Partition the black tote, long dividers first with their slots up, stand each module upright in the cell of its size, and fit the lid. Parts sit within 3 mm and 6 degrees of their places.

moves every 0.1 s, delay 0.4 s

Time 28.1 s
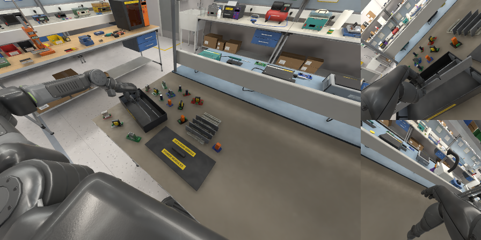C550 R637558281500600500578500562096t515488623i521606624m504606625r487607622l472604602e635540194 L436611385504600508424508436000t515459624i524446625m506446625r490457556l478459551e382549300 E523549

hold
hold
L501500500
L502500500i498508496
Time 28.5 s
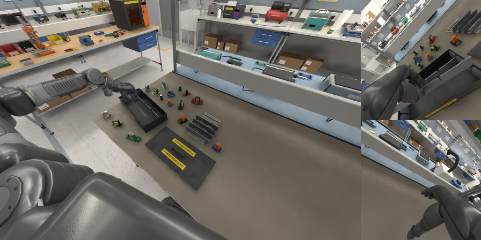C550 R637558281500600500578500562096t515488623i521606624m504606625r487607622l472604602e635540194 L434611386504600508423508436000t515459624i524446625m506446625r490457556l478459551e382549299 E523549

hold
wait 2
L502503501501499500500
L503507501501497501500
L502510501
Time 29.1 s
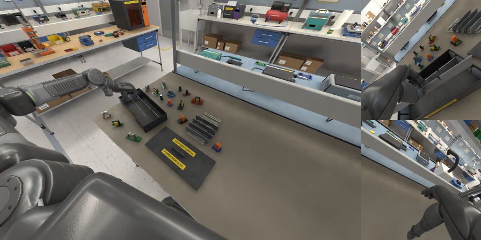C550 R637558281500600500578500562096t515488623i521606624m504606625r487607622l472604602e635540194 L434611386504600508423508436000t515459624i524447625m506446625r490457556l478459551e382549299 E523549

L501509500
L502506499
L503503497
L502501497
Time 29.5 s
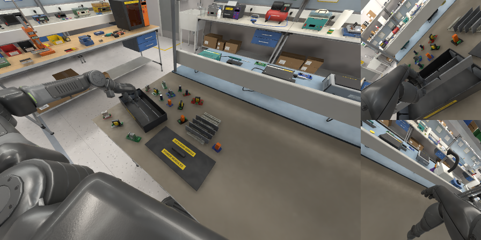C550 R637558281500600500578500562096t515488623i521606624m504606625r487607622l472604602e635540194 L435613386503600509425508435000t515459624i524447625m506446625r490457556l478459551e382549300 E523549

L501502498499500499500
L501503500498500498500
L501503500498500498500
L501502500
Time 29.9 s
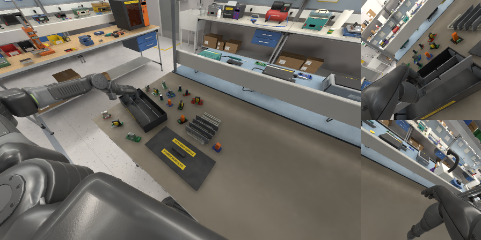C550 R637558281500600500578500562096t515488623i521606624m504606625r487607622l472604602e635540194 L436615385503600509425508434000t515459624i524447625m506446625r490457556l478459551e382549300 E523549

L500500501499500499500
hold
hold
hold
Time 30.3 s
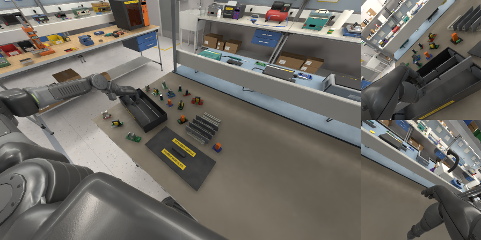C550 R637558281500600500578500562096t515488623i521606624m504606625r487607622l472604602e635540194 L436617385505600507425508434000t515459624i524447625m506446625r490457556l478459551e383549300 E523549

hold
L500501501499500501500e501496502
L500504501e502497503
L500509500e501498503
L500515500e502501503
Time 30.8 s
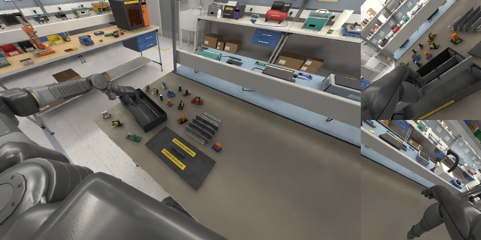C550 R637558281500600500578500562096t515488623i521606624m504606625r487607622l472604602e635540194 L435617385506600506425508434000t515459624i524447625m506446625r490457556l478459551e383549301 E523549

L500518500e502500505
L500520500
L501519499t502489496i498506498m500506497
L501516499500500500500t501496499i499502500m500502499
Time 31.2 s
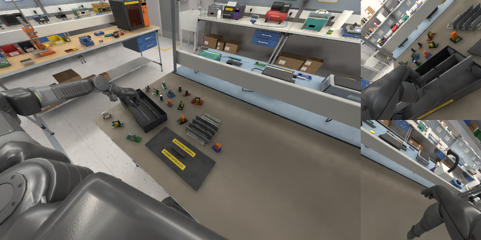C550 R637559281500600500578500562096t515488623i521606624m504606625r487607622l472604602e635540194 L435620386505600506425507434000t515459624i524447625m506446625r490457556l478459551e383549302 E523549

L501512499t500501500i500499500m500499500
L501506500t500501500m500499500
Lt500501500i500498500m500498500
Lt500502500i500497500m500497500
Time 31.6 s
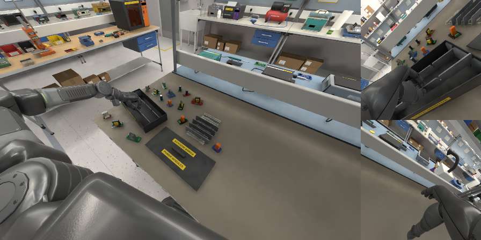C550 R637559281500600500578500562096t515488623i521606624m504606625r487607622l472604602e635540194 L435627386505600505425507434000t515460624i524446625m506446625r490457556l478459551e385550304 E523549

Lt500504500i500496500m500496500
Lt500503500
L500499500t500503500m500498500r500501502l501502503
L500494500i500499500r500502506l501502505
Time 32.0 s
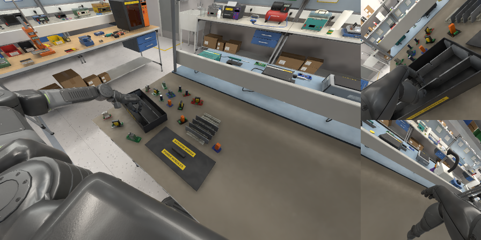C550 R637559281500600500578500562096t515488623i521606624m504606625r487607622l472604602e635540194 L435630386505600506425507434002t515462624i524444625m506444625r490457556l478459551e386550305 E523549

L501486500r500501504
L503476499r500503504
L506467498r500502504l500500502
L520469491500499500500
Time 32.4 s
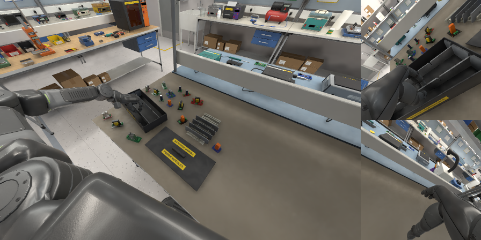C550 R637559281500600500578500562096t515488623i521606624m504606625r487607622l472604602e635540194 L435630386505600506425507434010t515466624i524441625m506440625r490458557l479460553e386550305 E523549

L541480480500498500500l500500502
L557492472499497500500r500499501l500500502
L564497469499497500500r500499501
L566499468499496500500r500499501
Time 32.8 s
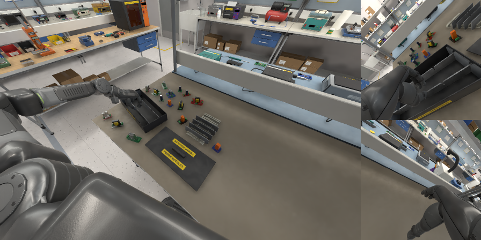C550 R637559281500600500578500562096t515488623i521606624m504606625r487607622l472604602e635540194 L437620385505600506425508434011t515466624i524441625m506440625r490461563l479461557e384549303 E523549

L566500468500496500500
L566500468500496500500r500500501
L565499468500496499500e531495536
L565499468499496499500e538496539
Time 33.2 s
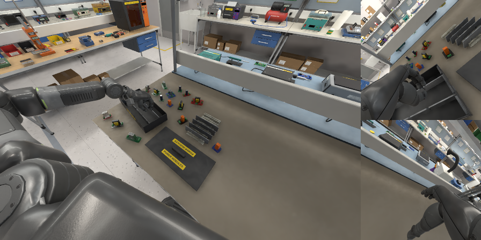C550 R637559281500600500578500562096t515488623i521606624m504606625r487607622l472604602e635540194 L459617374504600505428507431011t515466624i524441625m506440625r490460565l478461559e384549303 E523549

L565499469500496500500e546497542
L566500468499497500500e554501542
L566499468500497500500e562504540
L561502470500497499500e563505534
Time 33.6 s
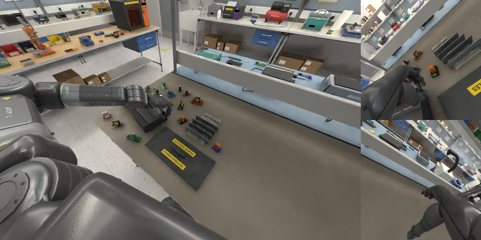C550 R637559281500600500578500562096t515488623i521606624m504606625r487607622l472604602e635540194 L485617361504600505431507427011t515466624i524441625m506440625r490460566l478461559e393547315 E523549

L552506474500497500500
L536510482
L518514491500498500500
L505512497500499499500
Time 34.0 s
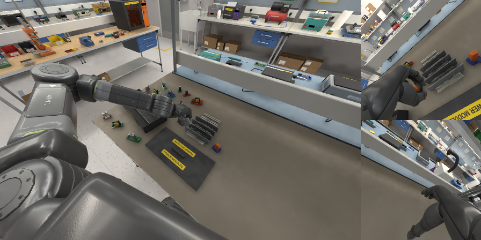C550 R637559281500600500578500562096t515488623i521606624m504606625r487607622l472604602e635540194 L511617349503600505435506425011t515466624i524441625m506440625r490460566l478461559e413547331 E523549

L499506499
hold
hold
hold
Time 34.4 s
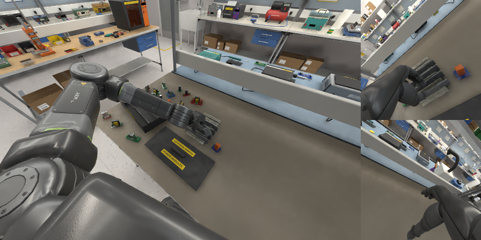C550 R637559281500600500578500562096t515488623i521606624m504606625r487607622l472604602e634540194 L523621343503600505437506423011t515466624i524441625m506440625r490460566l478461559e431551339 E523549

hold
hold
L498499501
L497499501
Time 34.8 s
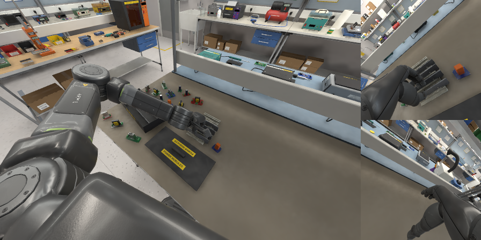C550 R637559281500600500578500562096t515488623i521606624m504606625r487607622l472604602e635540194 L523622342504600505437506423011t515466624i524441625m506440625r490460566l478461559e432552339 E523549

hold
hold
L499500500
L498505500
L498510500
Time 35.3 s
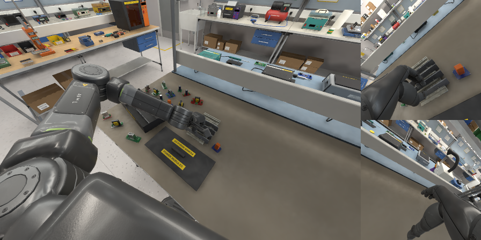C550 R637559281500600500578500562096t515488623i521606624m504606625r487607622l472604602e634540194 L523622343504600505437506423011t515466624i524441625m506440625r490460566l478461559e431552339 E523549

L498513500
L499512500t500498500i500501500m500503500
L499509500t500496500i500504500m500505500
L499506500m500505500
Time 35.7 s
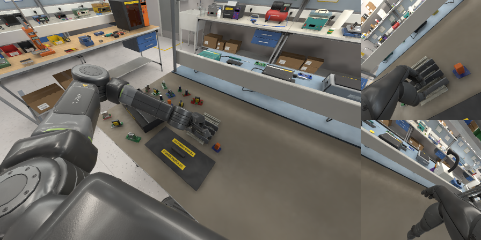C550 R637559281500600500578500562096t515488623i521606624m504606625r487607622l472604602e634540194 L523623342504600505437506423011t515466624i524441625m506440625r490460566l478461559e431552339 E523549

L499504500t500496500i500504500m500505500
Lt500496500i500504500m500505500
Lt500496500i500504500m500501500
Lt500499500i500502500m500501499
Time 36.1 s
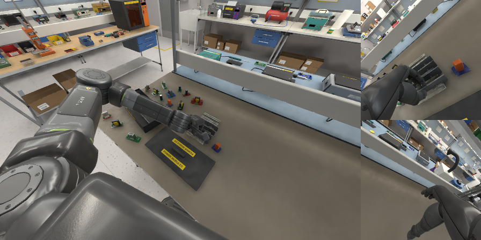C550 R637559281500600500578500562096t515488623i521606624m504606625r487607622l472604602e634540194 L523628343504600505437506423005t515464624i524443625m506444625r490460566l478461559e432556339 E523549

Lt501493498i499502499m500504498r500500499
L499495500t502487495i498505498m499508497r500500497l501500497
L499487500t502483493i498507497m499509496e499488501
L499474500m499509495r500500497
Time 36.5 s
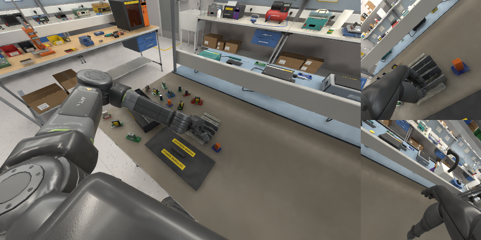C550 R637559281500600500578500562096t515488623i521606624m504606625r487607622l472604602e634540194 L523628343504600505437506423000t515462625i524446626m506446626r490460566l478461559e432556339 E523549

L499463500t502484494i498508497m499510495r500500497l501499498
L488461507500495501500r500500497l501499498
L471469517500487501500r500500497l500500498
L454483528500479501500r500500497l500500498e467488488
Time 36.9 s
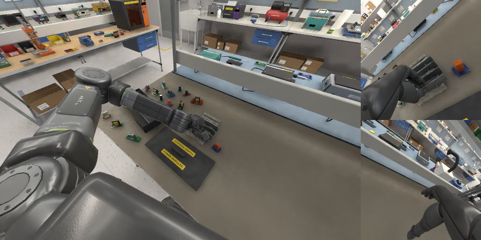C550 R637559281500600500578500562096t515488623i521606624m504606625r487607622l472604602e634540194 L523625342504600505437506423000t515460624i524447625m506447626r490460563l479461557e432555339 E523549

L443493534500474501500e463494484
Re500498499 L438498538500471502500r500499498l500499498e464499484
L438499538500470502500e467501483
L438502538500470502500e472502484
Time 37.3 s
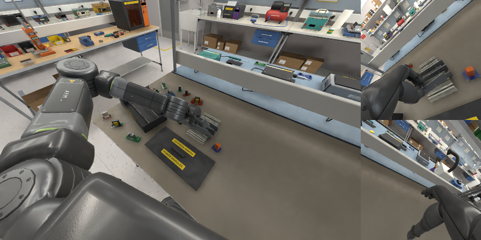C550 R637559281500600500578500562096t515488623i521606624m504606625r487607622l472604602e634540194 L516612347502600506446506416000t515460624i523447625m506448625r490460560l479460554e426547337 E523549

L438498539501471502500t501483494r499499499l500499499e476499484
L438499539501471503500e479499486
L438499538501471503500e484502488
L437500538500470502500r500499499e487502490
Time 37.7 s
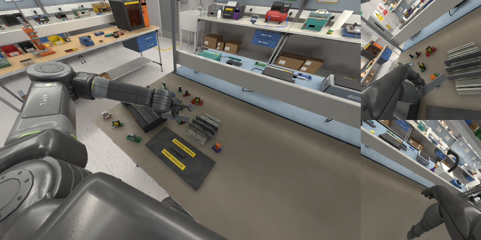C550 R637559281500600500578500562096t515488623i521606624m504606625r487607622l472604602e635540194 L492612361499600505482505402000t515460624i523447625m506448625r491459558l479459552e412546331 E523549

L438499538500471502500e491499493
L441500537501472502500
L446499534501474502500
L457500527501479502500
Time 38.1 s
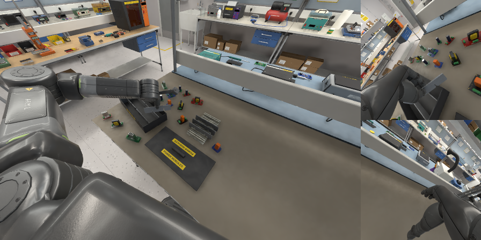C550 R637559281500600500578500562096t515488623i521606624m504606625r487607622l472604602e635540194 L467612377494600505522506403000t515460624i523447625m506448626r490459557l478458551e403546325 E523549

L471502518500486501500
L485503509501493501500
hold
hold
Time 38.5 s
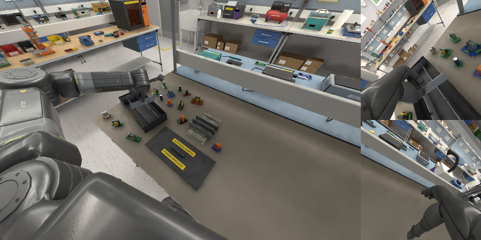C550 R637559281500600500578500562096t515488623i521606624m504606625r487607622l472604602e635540194 L444611390491600502556507417000t515460624i523447625m506448626r490458556l478458551e401546322 E523549

hold
hold
L500500500
L501500500
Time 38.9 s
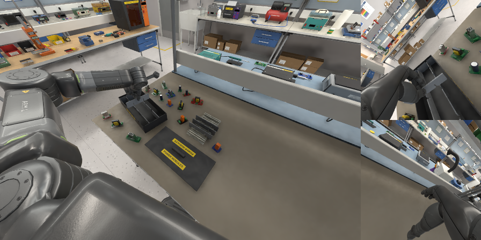C550 R637559281500600500578500562096t515488623i521606624m504606625r487607622l472604602e635540194 L438612394490599502563508423000t515460624i523447625m506448626r490458556l478458551e401547323 E523549

L501500500
L501500500
hold
hold
hold
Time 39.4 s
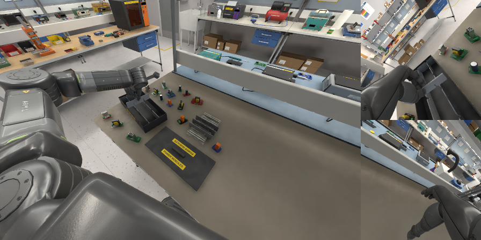C550 R637559281500600500578500562096t515488623i521606624m504606625r487607622l472604602e635540194 L439613394489599502563508423000t515460624i523447625m506448626r490458556l478458551e401547323 E523549

L500500501499501500500
L500502501498503501500
L500505501498503501500
L500507500498501501500
L501505501
L503503502500500500500
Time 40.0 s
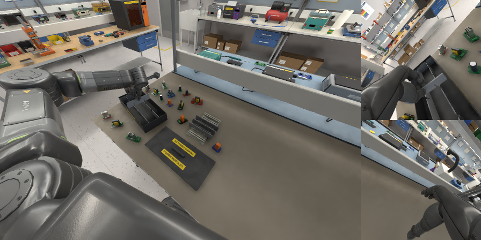C550 R637559281500600500578500562096t515488623i521606624m504606625r487607622l472604602e635540194 L439613394489599501562508422000t515460624i523447625m506448626r490458556l478458551e402547323 E523549

L502501502502500499500t500484494m500508496r500499500
L501501501503500497500
L499502499504500496500
L499503499504500495500
